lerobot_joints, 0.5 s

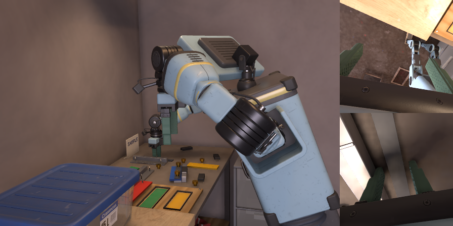R joints 112 58 -114 63 -79 69 17, 542 -531 12, 0 0 -100, -23 -97 0, 44. L joints 169 73 -108 119 -56 115 -129, 311 368 365, 0 1 -100, 0 -100 -1, 110. Torso joints 454. Base. Camera 160 1282 589, 16 -97 -17, -99 -16 -3
{"right_j1.pos": 111.8, "right_j2.pos": 57.6, "right_j3.pos": -114.0, "right_j4.pos": 63.2, "right_j5.pos": -78.8, "right_j6.pos": 69.4, "right_j7.pos": 16.7, "right_grip.pos": 40, "left_j1.pos": 169.0, "left_j2.pos": 73.3, "left_j3.pos": -108.0, "left_j4.pos": 119.3, "left_j5.pos": -55.8, "left_j6.pos": 114.9, "left_j7.pos": -129.1, "left_grip.pos": 100, "t1.pos": 453.6, "forward.pos": 0.0, "left.pos": 0.0, "turn_left.pos": 0.0}

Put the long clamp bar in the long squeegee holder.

{"right_j1.pos": 111.7, "right_j2.pos": 57.6, "right_j3.pos": -114.0, "right_j4.pos": 63.2, "right_j5.pos": -78.8, "right_j6.pos": 69.4, "right_j7.pos": 17.0, "right_grip.pos": 0, "left_j1.pos": 169.0, "left_j2.pos": 73.3, "left_j3.pos": -108.0, "left_j4.pos": 119.3, "left_j5.pos": -55.8, "left_j6.pos": 114.9, "left_j7.pos": -129.1, "left_grip.pos": 100, "t1.pos": 453.6, "forward.pos": 0.0, "left.pos": 0.0, "turn_left.pos": 0.0}
